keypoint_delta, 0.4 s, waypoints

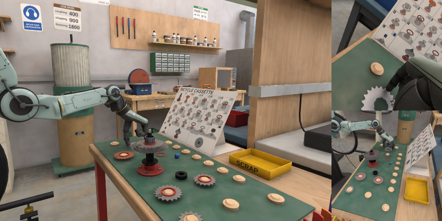R -137 319 966, 0 100 0, 86 0 52, 43, tips 20 14 149, 20 99 150, 8 53 89, -13 48 80. Base. Camera 340, 0 18 98, 100 0 0

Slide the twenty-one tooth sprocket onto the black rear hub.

R500504500504500502496500497t500502500i500498500m500500500r500500499
